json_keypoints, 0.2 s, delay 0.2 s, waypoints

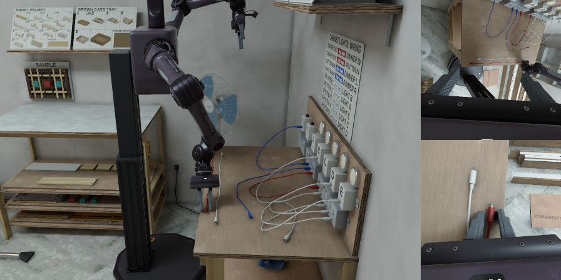R 240 -451 876, 3 -55 -84, -100 -5 0, 24. L 460 260 1407, 6 -49 -87, -7 -87 49, 110. Base. Camera 203 -1640 1622, 4 93 -37, 100 -5 -1
{"right": {"points": [237.0, -385.6, 976.0, 262.5, -449.9, 875.5, 218.4, -452.2, 875.5]}, "left": {"points": [452.4, 319.4, 1511.5, 455.3, 203.6, 1439.3, 464.9, 316.6, 1375.6]}, "base": [0.0, 0.0, 0.000]}

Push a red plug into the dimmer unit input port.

{"right": {"points": [236.3, -386.2, 975.4, 249.9, -450.9, 874.7, 229.8, -451.9, 874.7]}, "left": {"points": [452.5, 318.4, 1512.1, 455.3, 203.1, 1439.2, 464.5, 316.4, 1376.2]}}
